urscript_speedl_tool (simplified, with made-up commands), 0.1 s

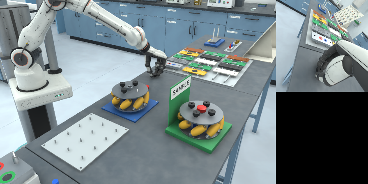R 90 596 1308, 3 100 2, 85 -4 53, 18, tips 22 45 177, 34 84 178, 9 85 178, -14 57 91, -30 55 81. Camera 616, -1 48 87, 100 2 0

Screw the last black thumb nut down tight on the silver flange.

speedl(in_tool([-0.021, -0.017, -0.115, 0.00, 0.01, -0.02]), a=5)
rq_move(249)
set_thumb([0.000, 0.000, 0.000])
set_index([0.000, 0.000, 0.000])
set_middle([-0.009, -0.004, -0.010])
set_ring([0.001, -0.001, -0.016])
set_little([0.001, 0.007, -0.024])
